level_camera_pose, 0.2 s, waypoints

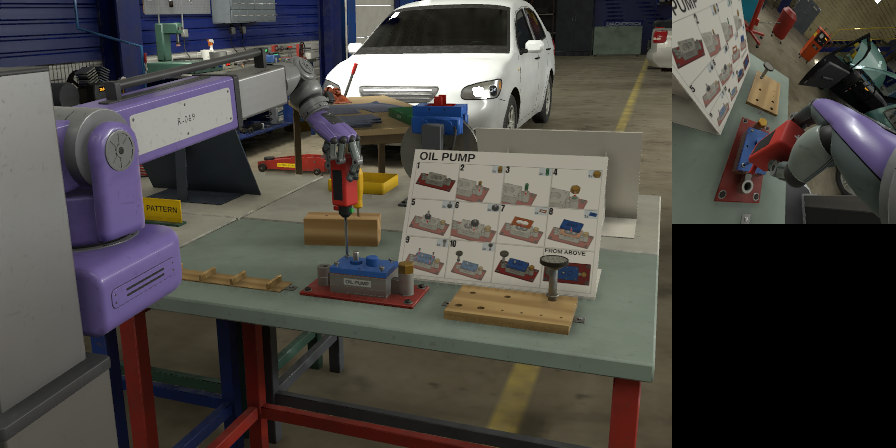R 8 315 1542, 2 100 -1, 75 -2 -66, 36, tips 14 20 122, 23 71 123, 5 71 123, -8 29 64, -17 31 56. Base. Camera 563, -1 27 96, 100 3 0
R502579635502600499575498434036t500500500i500500500m500500500r500500500l500500500 B500500500

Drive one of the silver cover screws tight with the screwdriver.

R502580635502600499575498433021t506539484i498478494m500480492l500500501
